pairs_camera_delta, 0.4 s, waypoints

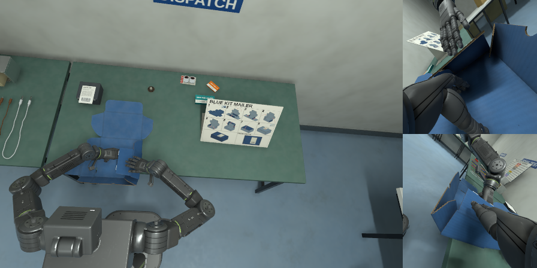R -324 197 1349, -16 34 93, -92 -40 -1, 25, tips 46 87 63, 22 121 81, 3 129 86, -15 121 82, -34 103 71. L -487 145 1408, -10 34 93, -98 15 -15, 81, tips 13 8 103, 17 -89 104, 4 -90 105, -11 -91 102, -23 -88 86. Base. Camera 2227, 12 -36 -93

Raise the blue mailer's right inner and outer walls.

R: position x=+83 y=-14 z=-39 rotation rx=-1.3 ry=+2.8 rz=-1.3 grip=-1 thumb thumb_x=+1 thumb_y=+0 thumb_z=+0 index index_x=+0 index_y=+1 index_z=-1 middle middle_x=+1 middle_y=+1 middle_z=-2 little little_x=+0 little_y=+1 little_z=+0 | L: position x=-2 y=+5 z=+10 rotation rx=-0.4 ry=+0.3 rz=+0.1 thumb thumb_x=-2 thumb_y=-2 thumb_z=+0 index index_x=+0 index_y=+0 index_z=+0 middle middle_x=+0 middle_y=-3 middle_z=+0 ring ring_x=+0 ring_y=+0 ring_z=+0 little little_x=-1 little_y=+0 little_z=+0 | base forward=+0 left=+0 turn_left=+0.0
